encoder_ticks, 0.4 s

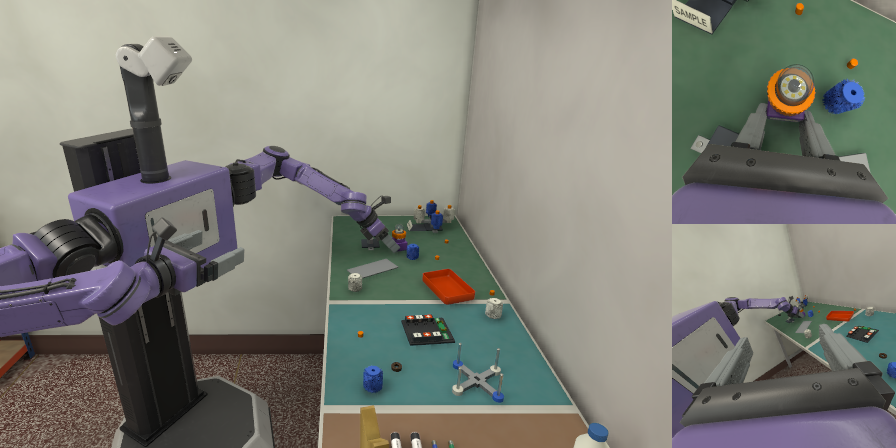R joints 151 87 36 132 13 -57 121, 363 -120 307, -3 100 -7, 99 2 -12, 94. L joints 90 113 72 120 25 65 53, 396 605 21, 45 46 -77, 72 -70 1, 46. Torso joints 571. Camera 948 -638 667, -49 78 -39, 85 52 -1
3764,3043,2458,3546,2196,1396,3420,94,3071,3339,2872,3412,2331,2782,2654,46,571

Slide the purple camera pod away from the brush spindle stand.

3764,3044,2458,3546,2196,1396,3420,94,3080,3307,2886,3376,2352,2793,2633,40,571
